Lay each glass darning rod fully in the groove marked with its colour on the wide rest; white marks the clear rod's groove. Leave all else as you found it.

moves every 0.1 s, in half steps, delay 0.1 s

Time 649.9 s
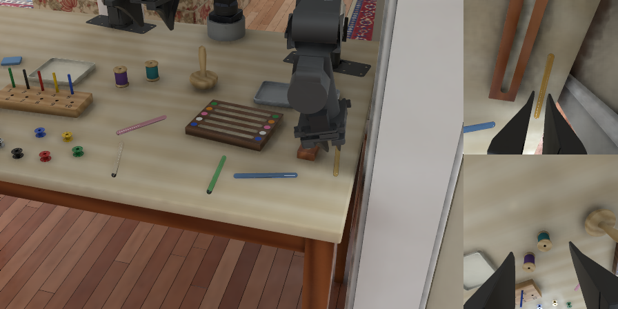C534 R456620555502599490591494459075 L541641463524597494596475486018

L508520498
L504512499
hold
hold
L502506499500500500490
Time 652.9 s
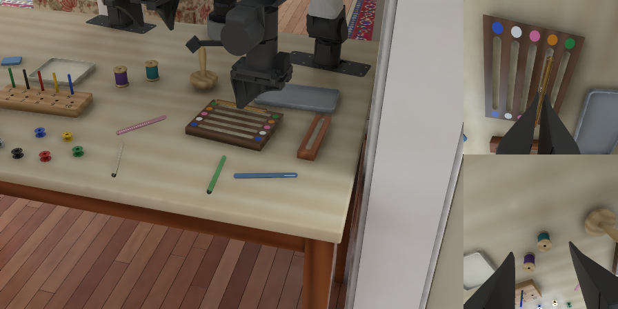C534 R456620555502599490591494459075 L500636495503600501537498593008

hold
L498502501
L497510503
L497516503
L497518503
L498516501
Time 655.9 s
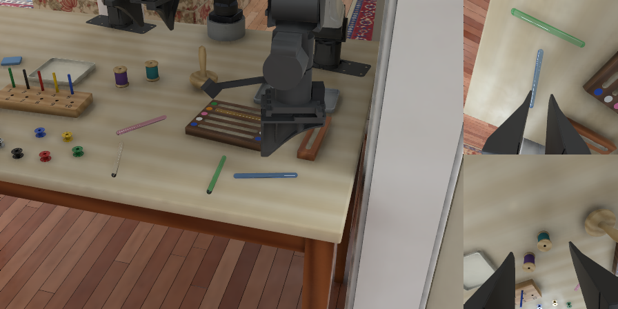C534 R456620555502599490591494459075 L510634451501600494497506600025

hold
hold
hold
L501514498
L501528496
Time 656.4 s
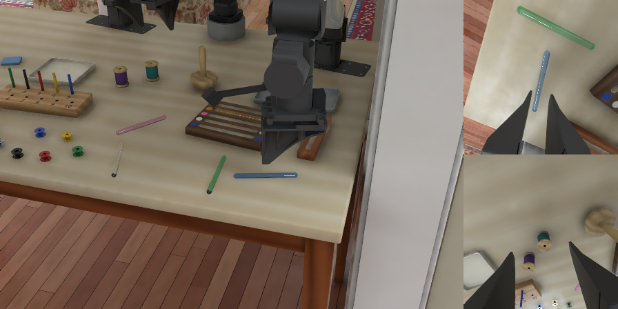C534 R456620555502599490591494459075 L510636449501600495495505600025

L501536496
L501536496
L501530498
L501522498
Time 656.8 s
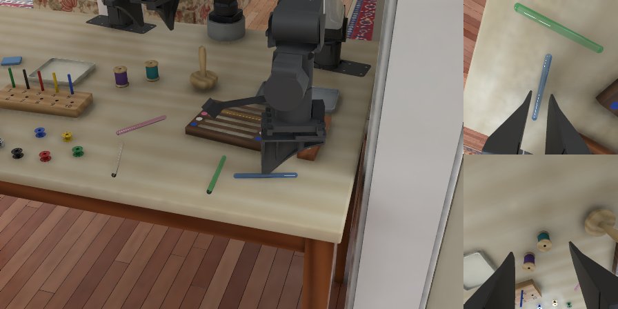C534 R456620555502599490591494459075 L510641449501600495495506600025

hold
hold
L502502499
hold
L502504499500498500483
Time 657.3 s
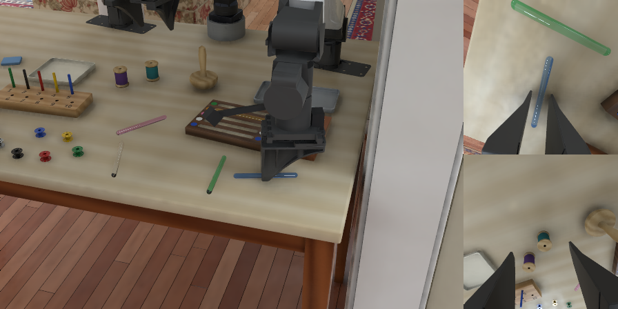C534 R456620555502599490591494459075 L510644448501600495495505600025

hold
hold
hold
L500498500500500500500
L499484502500500500497
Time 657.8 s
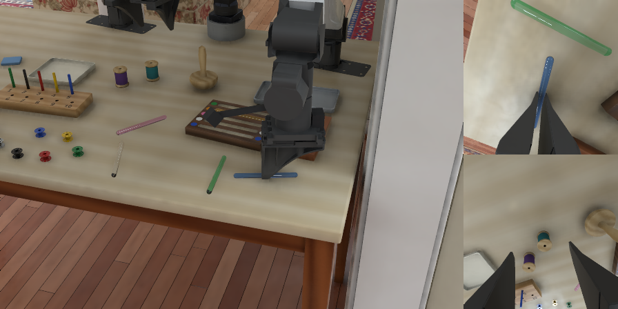C534 R456620555502599490591494459075 L510644449501600495495505600008

L496466509500502500500
L488444524502508499500
L477436542504514499500
L464444562504522499500
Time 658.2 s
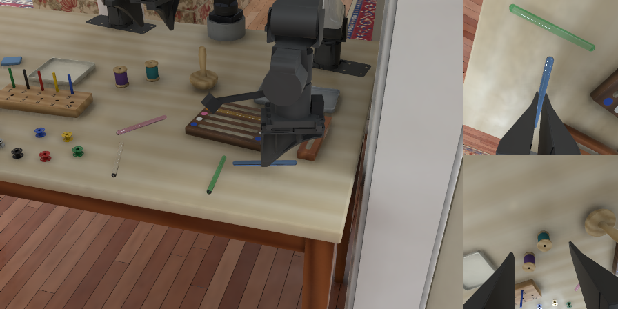C534 R456620555502599490591494459075 L509638451501600496497504600008

L453460578506530498500
L448480589506536498500
L447496592506538498500
L452512586506534498500
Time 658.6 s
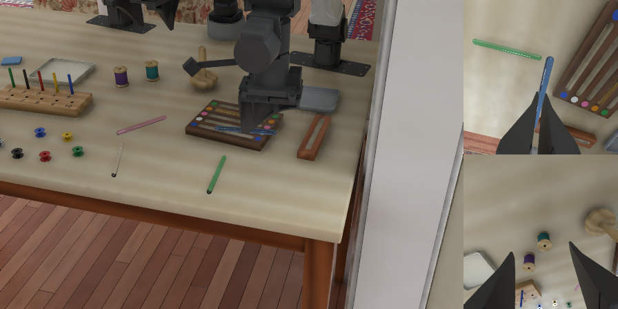C534 R456620555502599490591494459075 L501631466502600498517501599008

L455522575506530498500
L467526553504522499500
L479526535502514499500
L490516517500508500500
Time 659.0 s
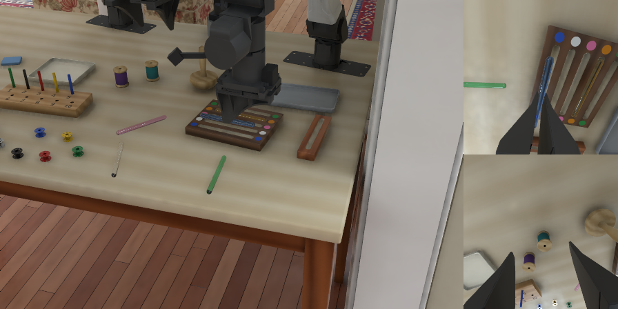C534 R456620555502599490591494459075 L493635479503600501534498594008

hold
hold
L499508502
L499516504
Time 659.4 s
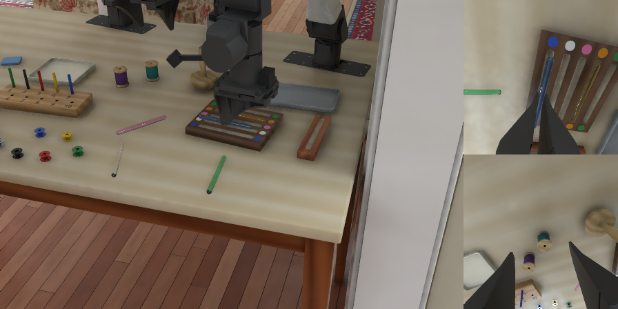C534 R456620555502599490591494459075 L493636480503600501536498593008

L501518502
L500518500
L498514501
L499512502
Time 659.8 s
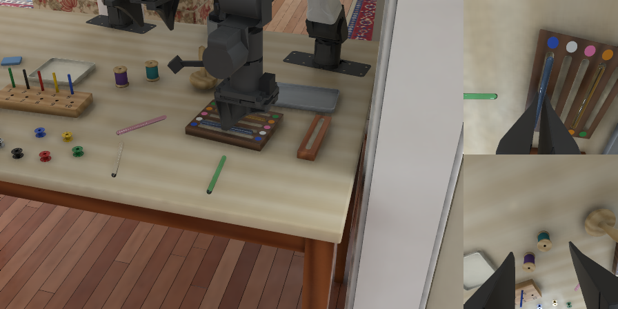C534 R456620555502599490591494459075 L493640481502600501536498593008

hold
L500504500
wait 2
L500502500500500500509
hold
